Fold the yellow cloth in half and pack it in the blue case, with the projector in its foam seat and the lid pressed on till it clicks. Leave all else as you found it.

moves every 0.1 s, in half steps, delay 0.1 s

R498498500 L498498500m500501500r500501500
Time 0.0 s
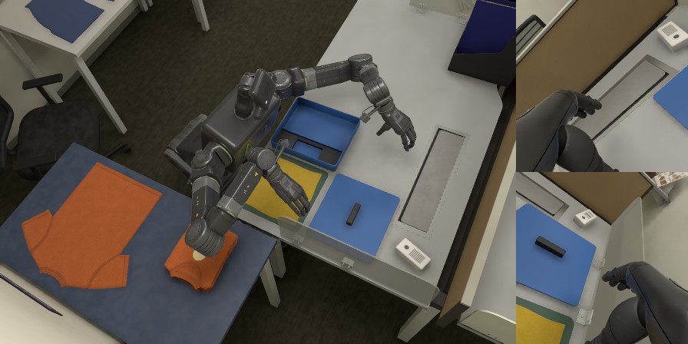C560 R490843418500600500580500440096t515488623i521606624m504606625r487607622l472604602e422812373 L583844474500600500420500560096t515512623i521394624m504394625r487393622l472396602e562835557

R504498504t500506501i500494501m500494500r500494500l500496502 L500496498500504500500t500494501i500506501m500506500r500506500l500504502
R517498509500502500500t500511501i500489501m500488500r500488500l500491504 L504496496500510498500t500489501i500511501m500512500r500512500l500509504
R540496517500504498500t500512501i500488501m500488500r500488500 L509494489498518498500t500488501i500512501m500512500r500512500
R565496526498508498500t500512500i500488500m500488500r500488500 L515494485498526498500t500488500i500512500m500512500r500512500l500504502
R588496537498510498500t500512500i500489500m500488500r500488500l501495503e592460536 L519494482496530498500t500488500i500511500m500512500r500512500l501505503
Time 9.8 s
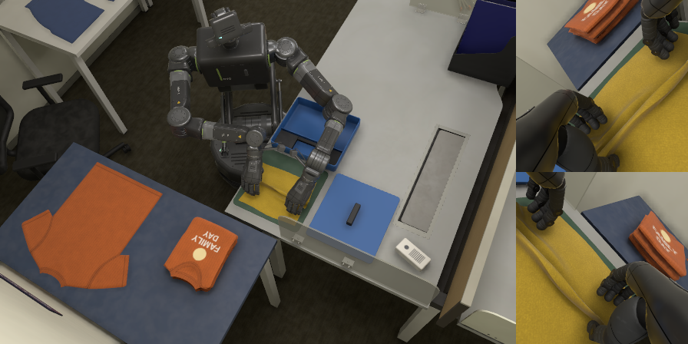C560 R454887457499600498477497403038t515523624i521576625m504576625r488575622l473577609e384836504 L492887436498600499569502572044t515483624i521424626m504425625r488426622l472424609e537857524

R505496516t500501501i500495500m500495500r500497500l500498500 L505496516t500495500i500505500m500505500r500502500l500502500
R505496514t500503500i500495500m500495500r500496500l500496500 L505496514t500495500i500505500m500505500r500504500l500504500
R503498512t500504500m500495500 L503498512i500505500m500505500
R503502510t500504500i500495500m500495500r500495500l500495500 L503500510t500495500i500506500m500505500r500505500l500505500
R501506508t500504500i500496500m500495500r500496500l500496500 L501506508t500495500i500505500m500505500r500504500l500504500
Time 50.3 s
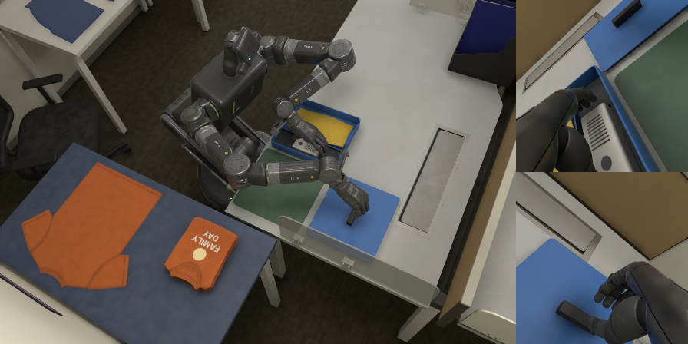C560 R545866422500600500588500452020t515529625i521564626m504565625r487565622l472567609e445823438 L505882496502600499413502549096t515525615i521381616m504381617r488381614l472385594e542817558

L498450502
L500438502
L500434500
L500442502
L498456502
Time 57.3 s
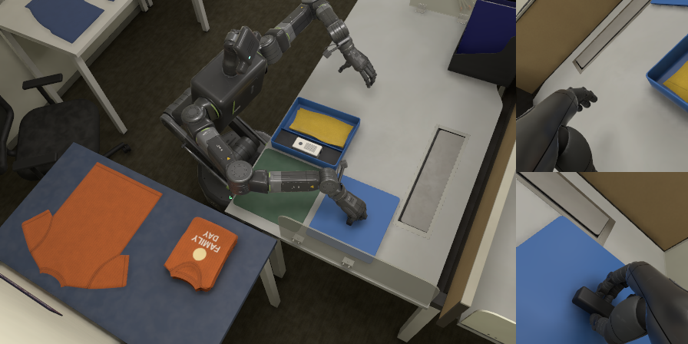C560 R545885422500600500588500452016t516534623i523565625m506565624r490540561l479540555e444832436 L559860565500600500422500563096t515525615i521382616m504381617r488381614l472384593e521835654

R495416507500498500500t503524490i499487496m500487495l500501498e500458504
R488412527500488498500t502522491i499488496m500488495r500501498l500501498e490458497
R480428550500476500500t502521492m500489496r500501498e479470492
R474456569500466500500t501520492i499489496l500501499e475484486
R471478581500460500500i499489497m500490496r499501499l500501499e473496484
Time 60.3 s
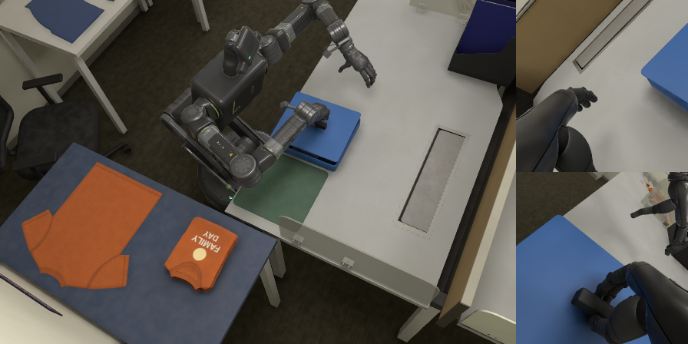C560 R515867516500600500548500588017t515532624i524564625m507564625r490543556l478542551e450829441 L559860565500600500422500563096t515525615i521382616m504381617r488381614l472384593e521835654

hold
Rt501513496i499494498
R498502498500504496500t501512496m499493497
R500510496499506492500
R500514498499504492500
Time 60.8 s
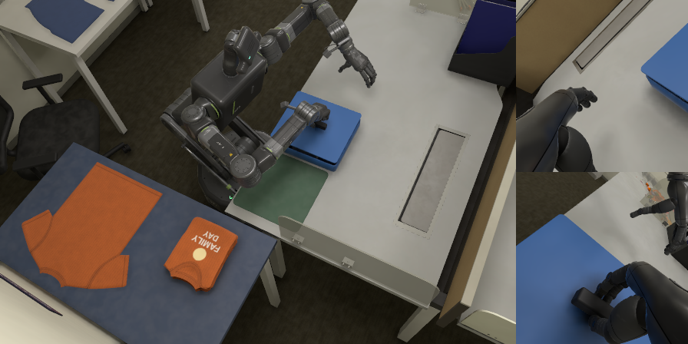C560 R515868516501600500549500587017t516532624i524564625m506564625r490543556l478542551e450829440 L559860565500600500422500563096t515525615i521382616m504381617r488381614l472384593e521835654

R502512500501502494500t501514495
R500510502t501516495i499493498m500492497
R498508500t501517495i499492498
R494502499t502518494m500491496
R490498497i498491497
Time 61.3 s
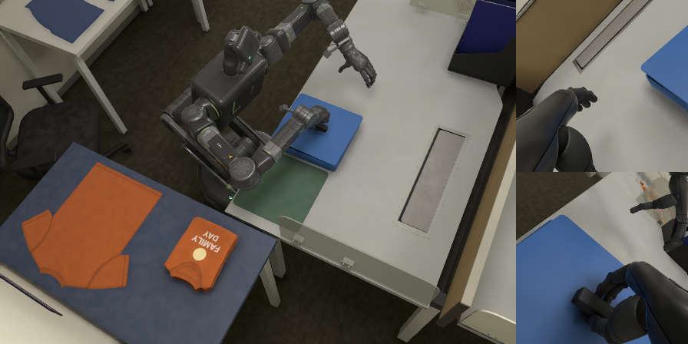C560 R516872516505600500551497586017t516532624i524564625m506564625r490543556l478542551e449832439 L559860565500600500422500563096t515525615i521382616m504381617r488381614l472384593e521835654

R488496497t501516494i498492497
R488496497t501515495m499492497
R490496497i499493498
R494498499t502517494i499492498m499491496
R496502498498500502500t503518494m499490496
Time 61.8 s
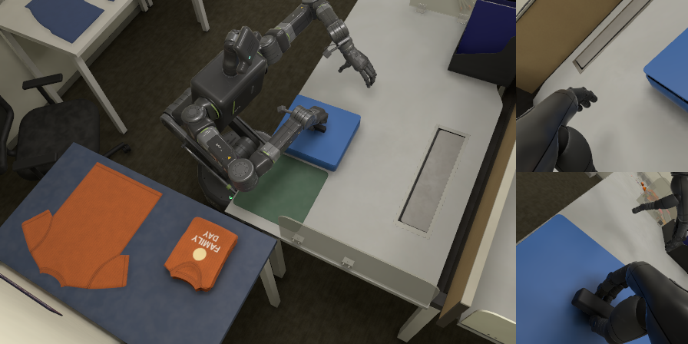C560 R514872516505600500550497586017t515532624i523564625m506564625r490543556l478542551e447832438 L559860565500600500422500563096t515525615i521382616m504381617r488381614l472384593e521835654

R498504498
R500506498498500504500i499491497
R500506500498500504500
Rt503516494
hold
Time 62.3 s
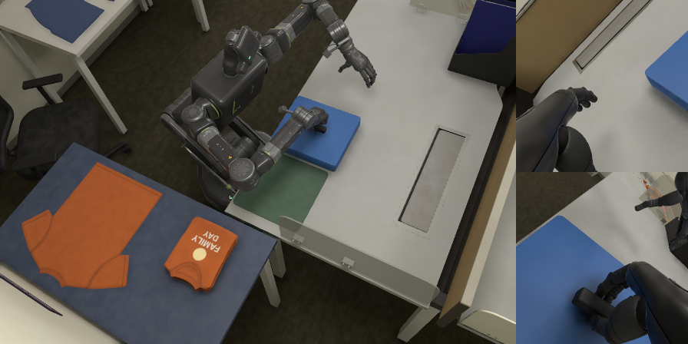C560 R514874516503600499550499586017t515533624i523565625m506565625r490543556l478542551e448832439 L559860565500600500422500563096t515525615i521382616m504381617r488381614l472384593e521835654

hold
R498490498t503518494i499490497m500489495
R498482498t503519493m500488495
R498476498i499489497
R498474498i499490497
hold
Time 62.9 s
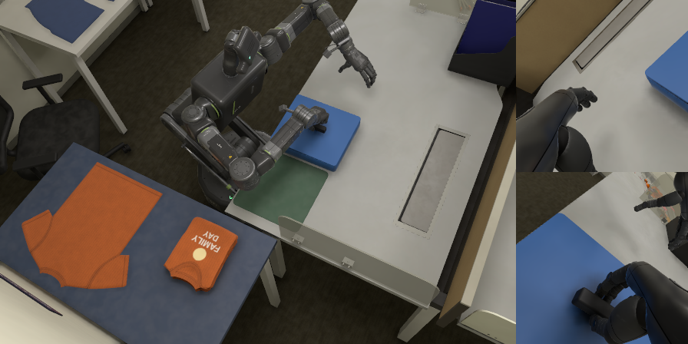C560 R514872516502600499550500586016t515533624i524564625m506564625r490543556l478542551e448831439 L559860565500600500422500563096t515525615i521382616m504381617r488381614l472384593e521835654

R498490500
hold
Rt501518494m500490496
hold
R500498502500498496500
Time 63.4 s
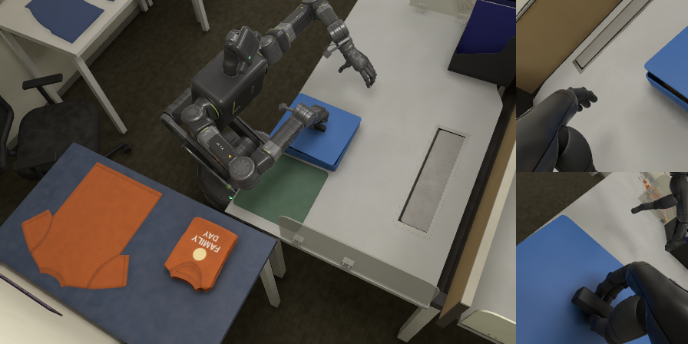C560 R514870516502600499550500586016t516532624i524564625m506564625r490543556l478542551e449831439 L559860565500600500422500563096t515525615i521382616m504381617r488381614l472384593e521835654

R504502504499490492500t501517494i499492497m499491496
R507506505501488492500t501516495i499492498
R504506504
R498502500t501517495
R492500499
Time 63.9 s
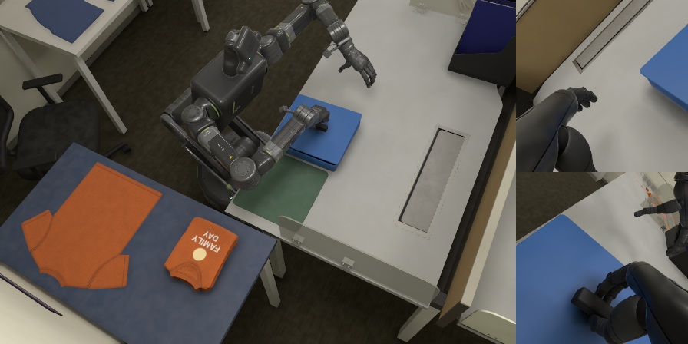C560 R516871516506600500545497589017t516532624i524564625m506564625r490543556l478542551e449833440 L559860565500600500422500563096t515525615i521382616m504381617r488381614l472384593e521835654

R488498497
R488496497t500515495i499493498m499492497
R490496497t500513496m500493497
R492498497i499494498
R494500499t500512496
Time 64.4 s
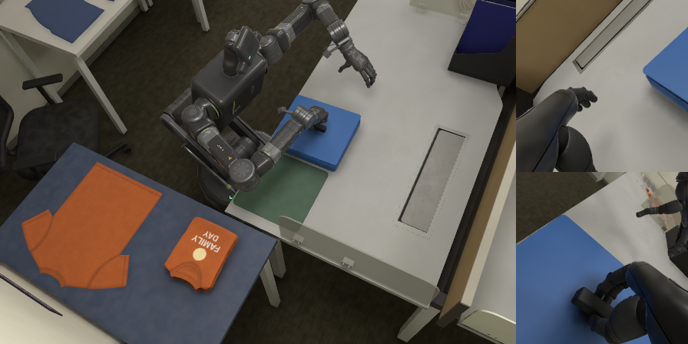C560 R514872516507600500545497589017t516532624i524564625m506564625r490543556l478542551e448833439 L559860565500600500422500563096t515525615i521382616m504381617r488381614l472384593e521835654

R496502500498500502500e504494504
R498504500498500504500t500512496m499493497e507494505
R500506500498500504500t500514496i499492498m499492497e509496507
R500504500t500516495m499491496
Rt501516495
